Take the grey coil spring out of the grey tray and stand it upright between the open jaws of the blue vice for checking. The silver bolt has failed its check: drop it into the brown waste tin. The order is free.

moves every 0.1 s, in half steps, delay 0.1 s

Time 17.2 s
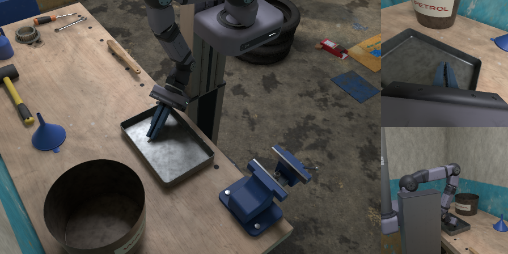C550 R472732437458561432415500552007e481617473

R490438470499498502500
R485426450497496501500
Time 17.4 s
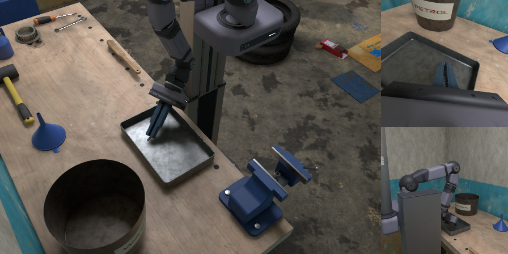C550 R471728437458561432415500552007e483612473

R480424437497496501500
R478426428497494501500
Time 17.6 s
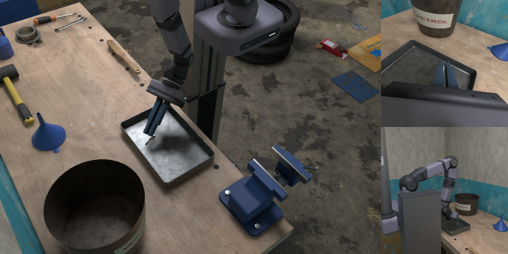C550 R470720432459560431414500551000e487603472

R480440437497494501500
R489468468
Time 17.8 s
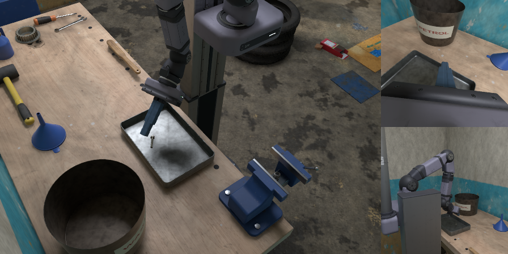C550 R468712424460559430413500549000e493595472

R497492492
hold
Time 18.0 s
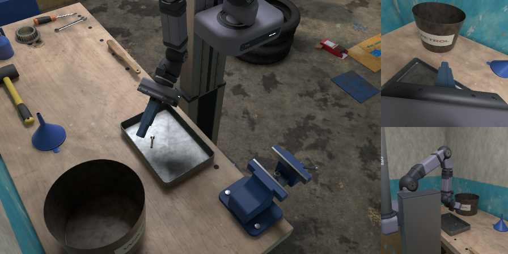C550 R466708420461559429412500548000e496591472

R501502503500498500530
R506512510500492500500
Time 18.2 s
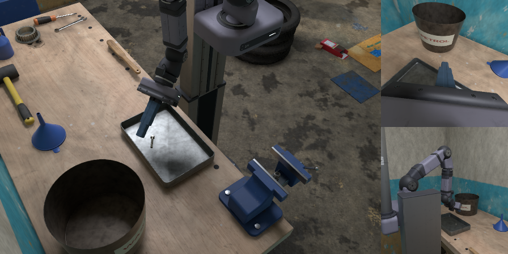C550 R466708420461559429412500548000e496591472

R511528519500484500500
R514542530500476500500
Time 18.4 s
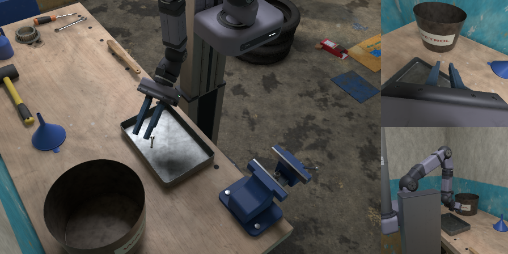C550 R467709421463559428411500546030e495592473

R519550538503470499500
R523552543503468499500
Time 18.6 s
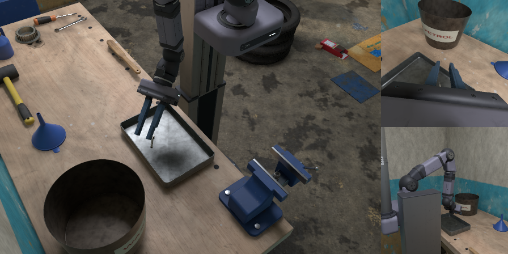C550 R468714423469559425408500539030e489596476

R522550540501468498500
R519542534500474500500
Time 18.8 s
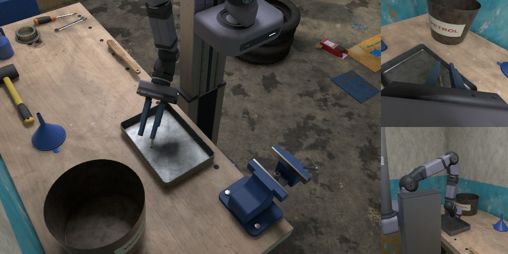C550 R471719428478560423404500527030e483601481

R513530524500482500500
hold
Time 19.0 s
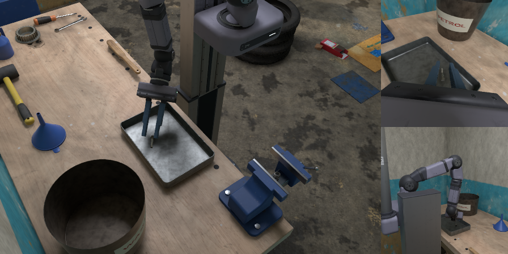C550 R473725432487560421401500516030e478607488

R503504504
hold
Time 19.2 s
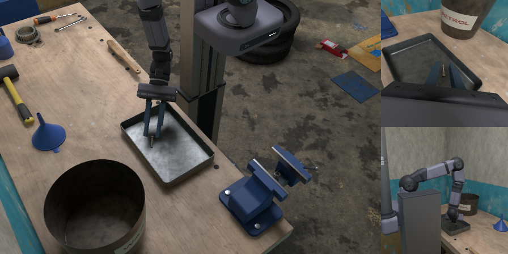C550 R473726433489560420401500514030e477608488

hold
hold
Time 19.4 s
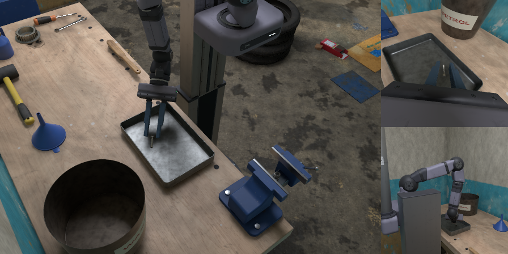C550 R474726433489560421401500514030e477608488

R498516495
R497532492502498501500
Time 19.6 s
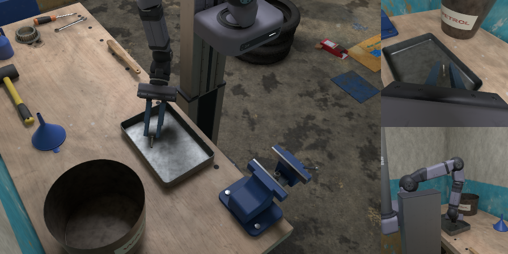C550 R473726433489560421401500514030e477608488

R498534495
R497524496
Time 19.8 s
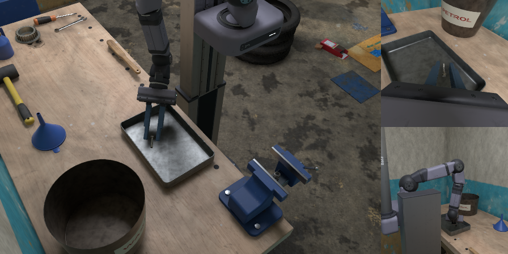C550 R473730432489560421401500513030e476611487

R500512500
R500504500
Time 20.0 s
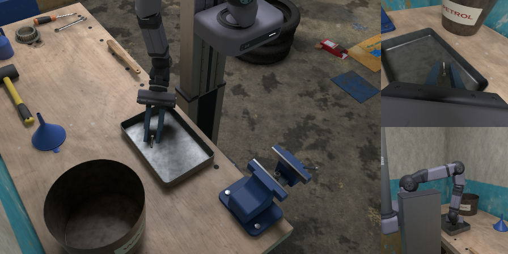C550 R473732432489560421401500513030e476613486

hold
R500500500501500498500
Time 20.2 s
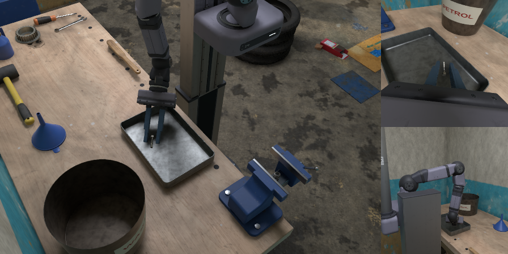C550 R473732432489560421401499513030e476614486

hold
hold
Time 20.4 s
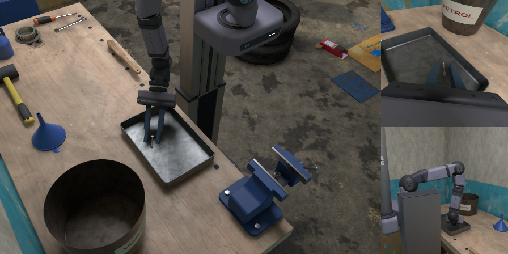C550 R473732432490561421401500513030e476614486

R500500500500500500470
hold
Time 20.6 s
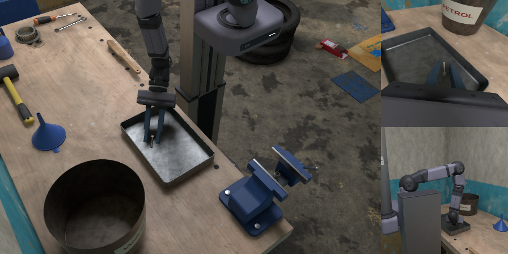C550 R473732432490561421401500513030e476614486

hold
hold
